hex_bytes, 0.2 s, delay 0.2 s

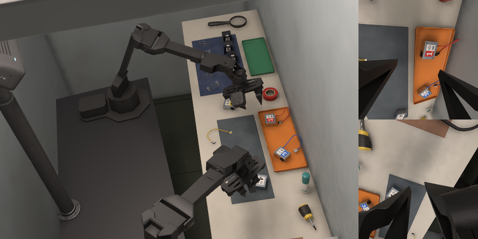R 29 1296 871, 6 100 6, -79 8 -61, 22. L 88 1336 1281, 35 93 -8, 93 -36 -12, 63. Camera 1449, -10 73 68, 99 14 0

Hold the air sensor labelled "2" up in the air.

800800800800800800ABF8117757DC8187DC2FB0C7
